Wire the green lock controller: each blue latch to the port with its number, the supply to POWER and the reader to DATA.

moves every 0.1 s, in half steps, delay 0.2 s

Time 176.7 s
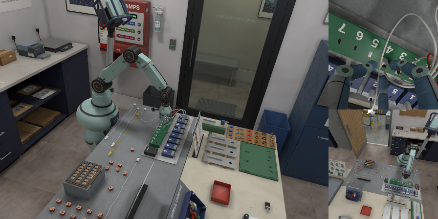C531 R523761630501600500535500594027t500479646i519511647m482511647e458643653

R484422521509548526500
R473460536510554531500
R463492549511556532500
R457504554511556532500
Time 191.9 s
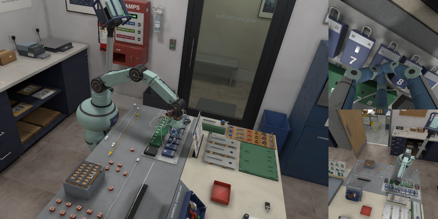C531 R543768595501600499471499404000t500492645i509501644m492501644e474671634

R496496501t500504496i490498495m510498495
Rt500494500i502505500m498504500
Rt500487502i510509503m489508502
Rt500488502i511510503m488508502
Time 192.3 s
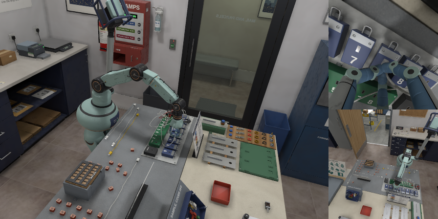C531 R543767595501600499471499404000t500492644i508499644m494502644e473669635

Ri510511503m491506502
Ri504506501
Ri501502500
R500498500t500499500i499499500
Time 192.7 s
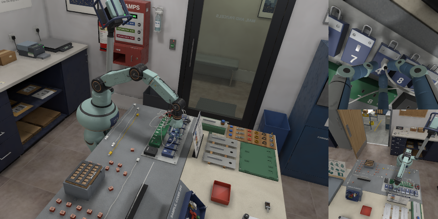C531 R542767595501600499471499404025t500480646i519510646m483510646e473669634

R500484500i499499500
R500464500
R500434500501494502500
R494412499504486507500
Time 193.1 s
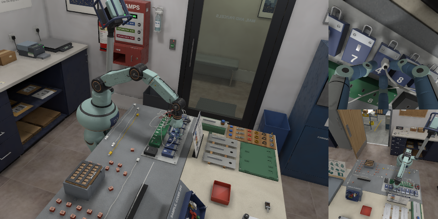C531 R543764595501600499471499404026t500479646i519511646m482511646e472667635

R474406501507470518500
R449422501509456526500
R428458501512448529500
R412488501513444531500
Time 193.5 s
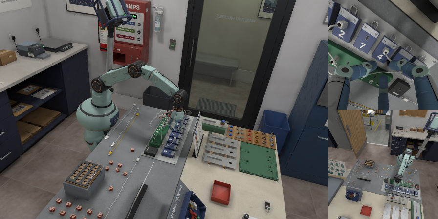C531 R538746595492600501486500401026t500479646i518511646m482511646e470663636

R410504502513444531500
R413504502511444532500
R417504504511444532500
R422504503511444532500
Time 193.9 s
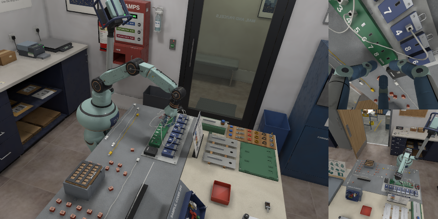C531 R520743595470595502526510404026t500479646i518511646m482511646e466659636

R423504504513444534500
R426504505513444534500
R426504505511444532500
R426502505511444532500
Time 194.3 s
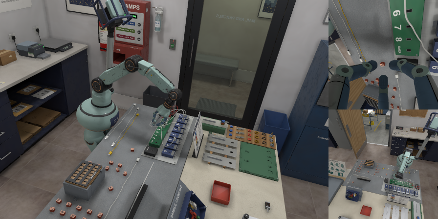C531 R502743596449586493558528424026t500479646i518511646m482511646e464654640

R426502505511444532500
R426504505513444531500
R426504505513444531500
R426502505511446532500
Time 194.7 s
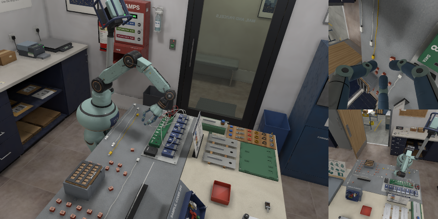C531 R486743596437574476575549456026t500479646i518511646m482511646e460648645

R423504504511446532500
R420508504513444531500
R419514505512444529500
R417522507512444529500
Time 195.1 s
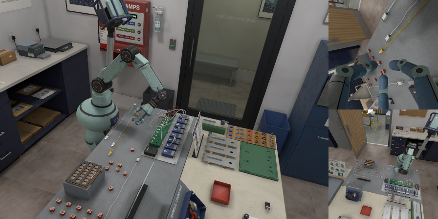C531 R471743596435563458573567488026t500479646i518511646m482511646e456643649

R419540505513446531500
R424558503512448529500
R435580500512448529500
R448592497510452528500
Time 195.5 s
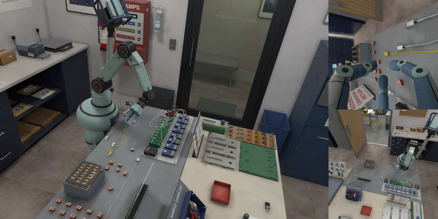C531 R451750597446554435551582526026t500479646i518510646m482511646e452639652

R465588493508466519500
R481576490505480509500
R491556489503490503500
R496534493
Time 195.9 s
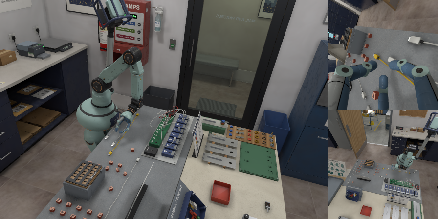C531 R442768595458550424525587543026t500479646i518510646m482511646e465652645

R497514497
R499504498
hold
hold
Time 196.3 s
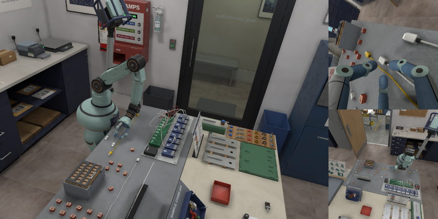C531 R441775594460550423523587544026t500479646i518510646m482511646e468657643

R495502481
R489506462500502500500
R488510455
R489514462
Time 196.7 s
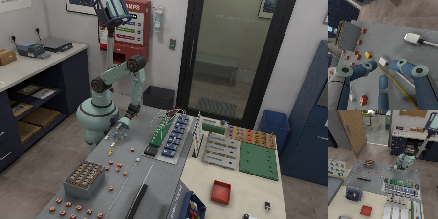C531 R440776590460550423524587544026t500479646i518510646m482511646e467657639

R491518474
R494520484t500505500i495497500m504497500
R497518490t500502499i497498499m502498499
R499516496t500510496i488493494m512493494
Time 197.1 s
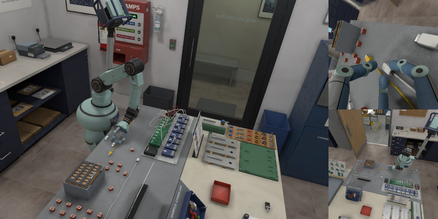C531 R438779583459550424524587544024t500480646i518510647m483510646e466661632

R502512499t500504500i496498500m504498500
R500508500t500502501i502502501m498503501
R500506500t500500503m497505502
Rt500503501
